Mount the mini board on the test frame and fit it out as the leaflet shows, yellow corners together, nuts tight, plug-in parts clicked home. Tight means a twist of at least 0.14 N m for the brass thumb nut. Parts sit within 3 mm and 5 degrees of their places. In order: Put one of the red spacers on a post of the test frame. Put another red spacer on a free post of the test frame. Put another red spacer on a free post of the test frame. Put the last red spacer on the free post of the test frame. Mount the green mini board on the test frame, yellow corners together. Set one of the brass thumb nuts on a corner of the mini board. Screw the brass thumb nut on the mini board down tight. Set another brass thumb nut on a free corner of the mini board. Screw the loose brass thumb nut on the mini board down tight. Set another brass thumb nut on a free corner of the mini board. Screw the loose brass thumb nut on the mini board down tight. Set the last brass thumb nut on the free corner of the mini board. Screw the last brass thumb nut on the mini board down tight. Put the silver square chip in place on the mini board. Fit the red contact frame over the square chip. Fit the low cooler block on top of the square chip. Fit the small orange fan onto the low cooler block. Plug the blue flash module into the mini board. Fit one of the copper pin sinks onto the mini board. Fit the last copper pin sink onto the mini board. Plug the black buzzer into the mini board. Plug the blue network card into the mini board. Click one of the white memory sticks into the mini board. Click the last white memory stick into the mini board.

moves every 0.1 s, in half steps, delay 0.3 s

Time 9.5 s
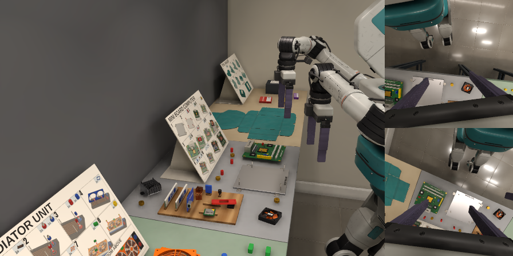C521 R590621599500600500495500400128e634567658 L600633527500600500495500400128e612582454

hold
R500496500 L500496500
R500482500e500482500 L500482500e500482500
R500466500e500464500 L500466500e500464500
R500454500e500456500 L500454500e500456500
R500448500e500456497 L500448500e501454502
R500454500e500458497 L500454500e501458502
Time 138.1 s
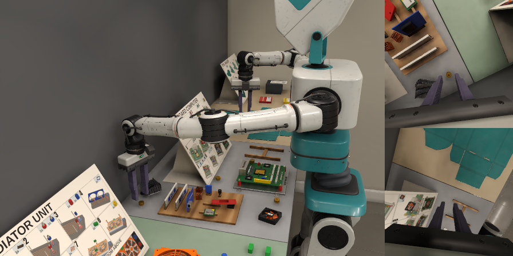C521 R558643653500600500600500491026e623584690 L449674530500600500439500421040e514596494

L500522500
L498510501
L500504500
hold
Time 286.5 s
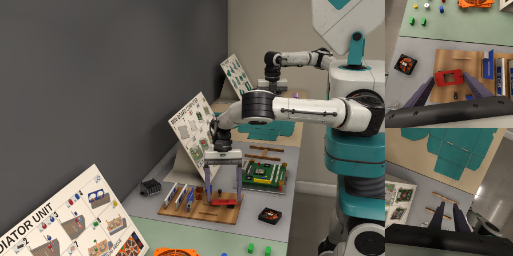C521 R586643645500600500600500491026e652584680 L523677524500595469400501505094e542578481

L502500499500502500460
L502500499500502500460
L500500500500500500460
L500498500500500500460
L500500500500500500490
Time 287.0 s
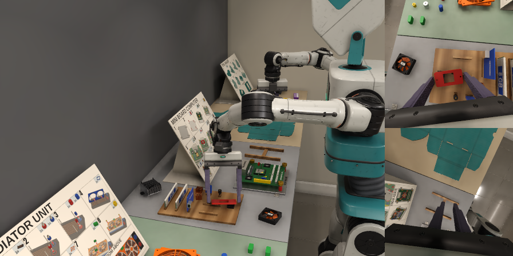C521 R586643645500600500600500491026e652584680 L523677524499595469400501506094e542578481

L500500500500500500490
L500500500500500500490
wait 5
L500478500
L503454503
L512436514
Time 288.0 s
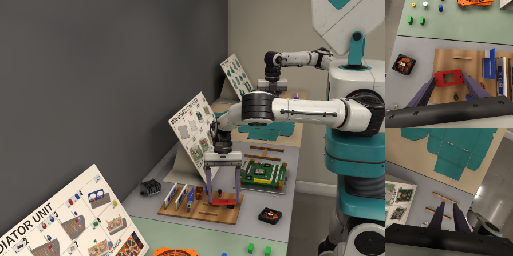C521 R586643645500600500600500491026e652584680 L523677524499595469400501506085e542578481

L522430526500506497500e508458509
L537450542504534489500e505472515
L547476554508562482500e500492513
L551492559511572480500e499500517
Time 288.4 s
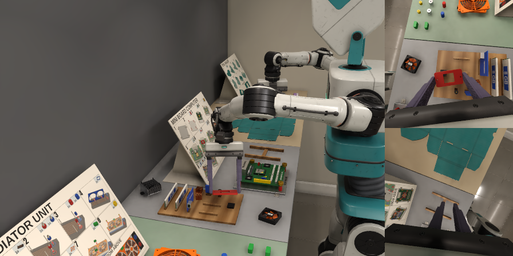C521 R586643644500600500600500491026e652584680 L525665527499595470400501508085e544571480

L550496560513574481500
L551496562513574481500
L551496562513576484500
L551496562514576485500e498506523
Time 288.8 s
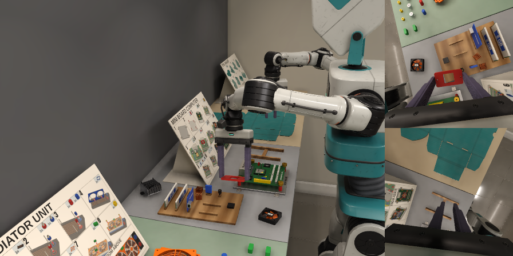C521 R586643645500600500600500491026e652584680 L536661539499598478418512557085e543570484

L551496562514576488500e499504527
L551494562513576491500e499506530
L550494560512576492500e499508530
L548496559513574494500e499508527
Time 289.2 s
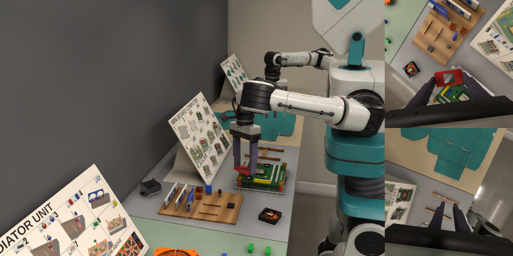C521 R586643645500600500600500491026e652585680 L547660553500599488465511593085e543572490

L547500554512568495500e499512527
L539510545509546498500e501514531
L529524536504522499500e502516533
L515530521503508500500e501516523
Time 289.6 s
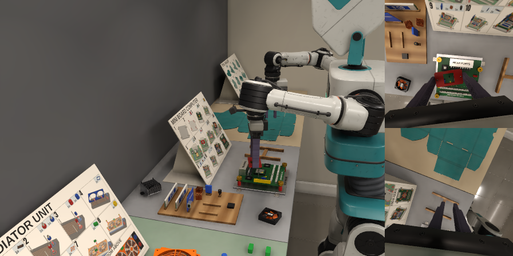C521 R586643645500600500600500491026e652584680 L558659566500600497521503598085e543574497

L507528508
hold
L500504497
hold
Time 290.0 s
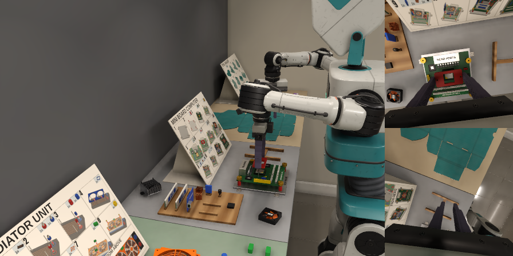C521 R586643645500600500600500491026e652584680 L562665572500600500531500595085e543577502

hold
L500500500
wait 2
L500502500
L500506500500502500500
L500508500
L500508500502502499500
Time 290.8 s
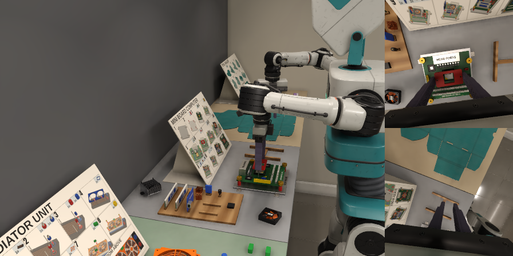C521 R586643645500600500600500491026e652584680 L562666571500600500531500595085e543578502

L500510500
L499510498500500500500
L500510500
L500510500
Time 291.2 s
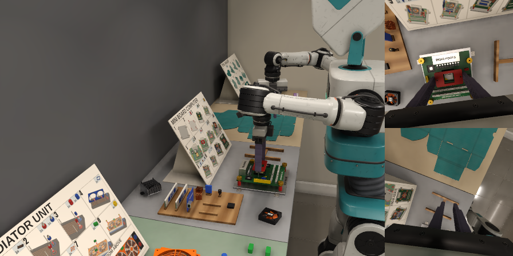C521 R586643645500600500600500491026e652584680 L562667571500600500532500595085e543579501

L500510500
L500510500
L500510500
L500510500
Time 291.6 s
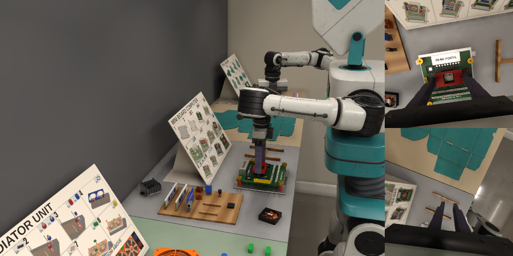C521 R586643645500600500600500491026e652584680 L562670571500600500532500595085e543580502

L500510500
L500510500
L500506500
L500500500
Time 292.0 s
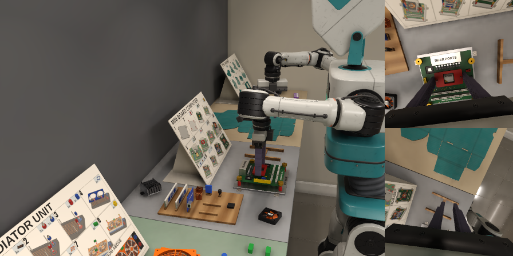C521 R586643645500600500600500491026e652584680 L562672571500600500532500595085e543582502

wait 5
L500500500500500500510
L500500500500500500508
hold
hold
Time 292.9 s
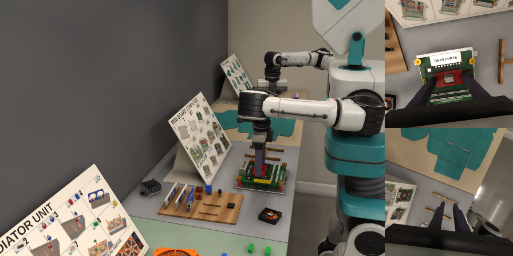C521 R586643645500600500600500491026e652584680 L562673571500600500532500595085e543582502

hold
hold
hold
hold
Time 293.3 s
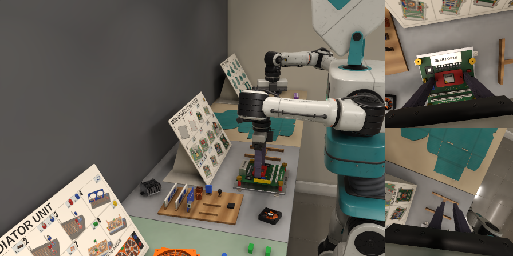C521 R586643645500600500600500491026e652584680 L562673571500600500532500595093e543582502

hold
L500478500
L497454497500498500487
L487444482500482500500
L477448467503464500500
L467462459504442502500
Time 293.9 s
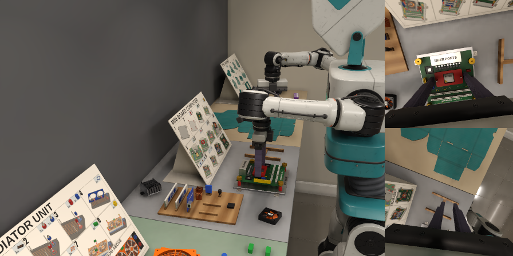C521 R586643645500600500600500491026e652584680 L562668571500600500532500595093e543580501

L466474455504424502500e501476441
L465478454506416500500e505476438
L465480454508416501500e508482435
L465480454507416499500e509488434
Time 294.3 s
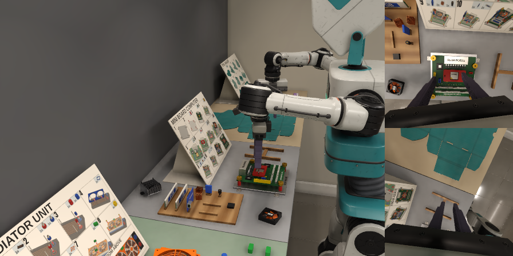C521 R586643644500600500600500491026e652584680 L557659564499600503498497600080e542574489

L465480454509416498500e512492434
L465480454509418498500e515490434
L467480452509418495500e517494437
L465480454509416495500e519498439
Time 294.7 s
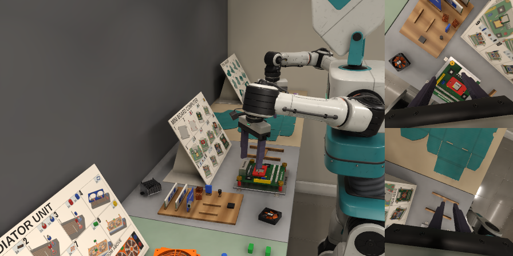C521 R586643645500600500600500491026e652585680 L549655553496600507438492578080e545571473

L465480454510416494500e523496441
L465478454510418494500
L465478454512418492500
L468482457512424492500
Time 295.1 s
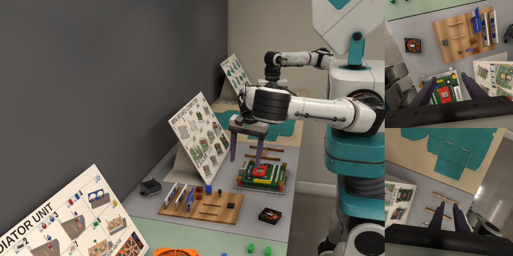C521 R586643645500600500600500491026e652584680 L541650543493599512404490524080e549570459

L469484461510432494500
L474484467509448495500e522498468
L479486473505466496500
L488492484502484499500
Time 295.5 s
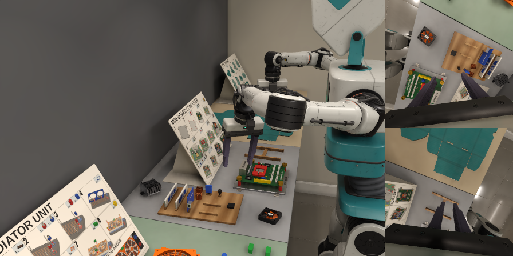C521 R586643645500600500600500491026e652584680 L534646533490598516407496465080e555571448

hold
L500502500500500500500
hold
L500500500
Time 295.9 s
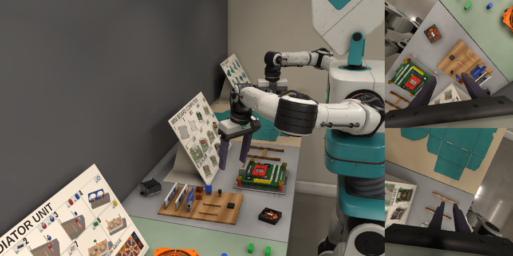C521 R586643645500600500600500491026e652585680 L530643528488598517417500445080e558571444

hold
B504500500
B516500500
B528500500
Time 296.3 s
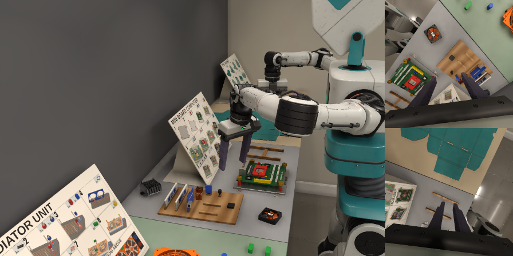C521 R586643645500600500600500491026e652585680 L530643528489598517417500445080e558571444

B532500501
B525500501
hold
hold
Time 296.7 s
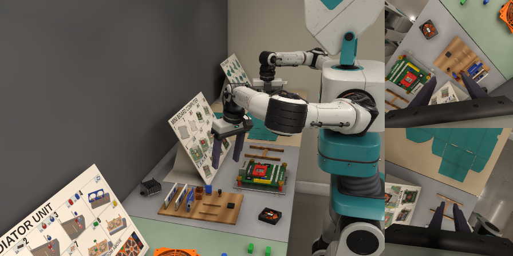C521 R576643648500600500600500491026e642585683 L520644531489598517417500445080e548571447

hold
hold
hold
hold
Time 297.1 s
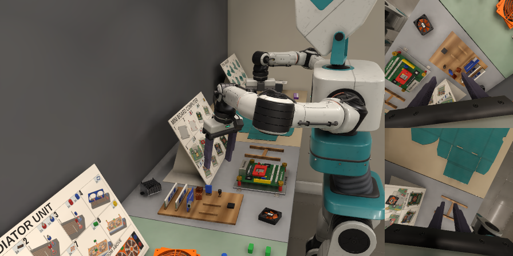C521 R575643648500600500600500491026e640585684 L519643532488598517417500445080e546571448

hold
L480506507501500502500
L456516514
L436524521504500502500
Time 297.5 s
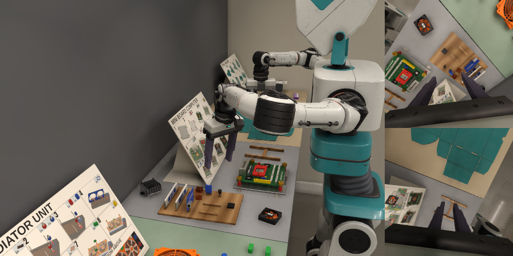C521 R574643648500600500600500491026e640585684 L518643532489598517417500445080e546571448

L421526528507500505500
L411528532508500506500e475516538
L407530533509500508500e476514539
L406532531509500508500e476518542
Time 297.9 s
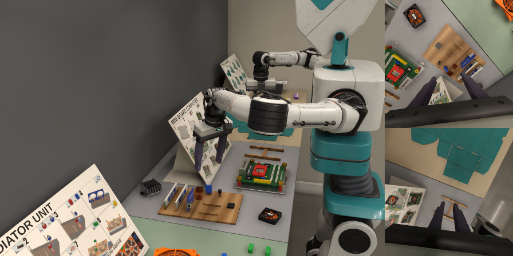C521 R574643648500600500600500491026e640585684 L505648536487597520417500445080e541574453

L406532531508500506500
L404532533508500506500
L405530534509500508500
L408530532509498508500
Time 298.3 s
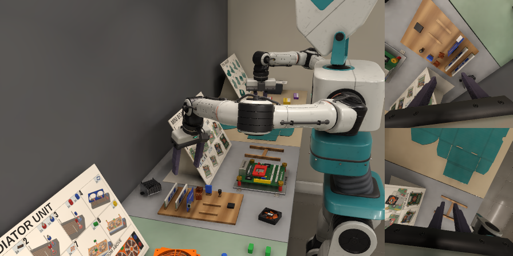C521 R574643648500600500600500491026e640585684 L485655543483595526417501445080e536578463

L413528531508498506500
L424524526507500508500e486530560
L440522520505500506500e492522552
L461520513
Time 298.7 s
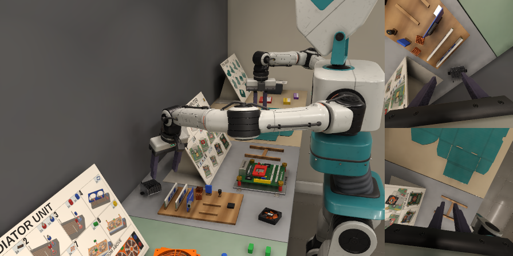C521 R574643648500600500600500491026e640585684 L464662550480593532417501444080e531587477

L480522507
L491514502
hold
hold
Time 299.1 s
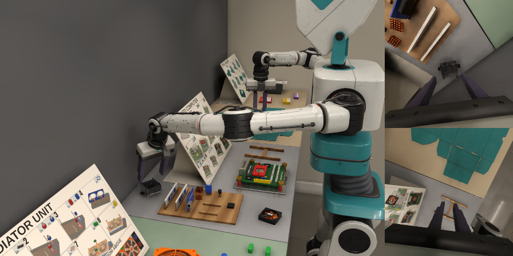C521 R574643648500600500600500491026e640584684 L455667553478592534417501445080e530591486

hold
hold
hold
L499512498
L499524498501498502500
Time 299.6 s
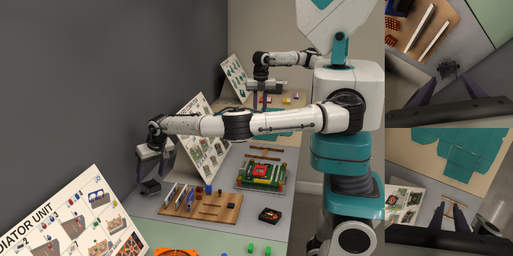C521 R574643648500600500600500491026e640584684 L455667553478591534417500444080e530592486

L500532500
L502534499
L500528500
L500520500
